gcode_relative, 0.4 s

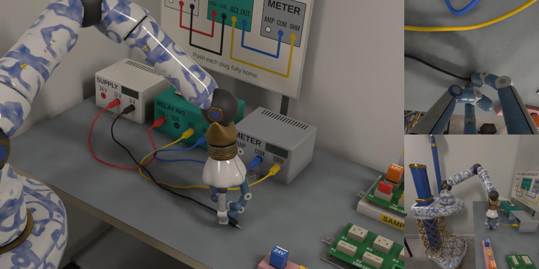R 460 -258 15, -1 -17 -98, -9 -98 17, 18, tips 0 27 106, 12 1 142, -12 1 142. Base. Camera -469 -754 863, 72 45 -53, 55 -83 6

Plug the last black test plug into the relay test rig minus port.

G91 G1 X0.3 Y1.5 Z15.7 A0.0 B0.0 C0.5 S2.9
M100 (middle) 0.4 0.3 1.0
